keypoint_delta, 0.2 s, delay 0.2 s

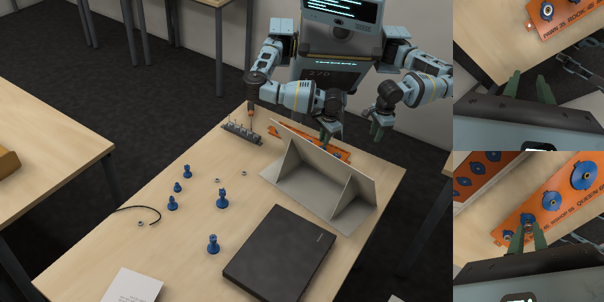R 410 1099 1222, 0 100 0, -43 0 90, 19. L 596 1034 1184, 0 100 0, -15 0 99, 34. Base. Camera 1898, 0 69 73, 100 0 0

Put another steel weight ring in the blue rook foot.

R499507500493499516510499481 L500500500 B500500500
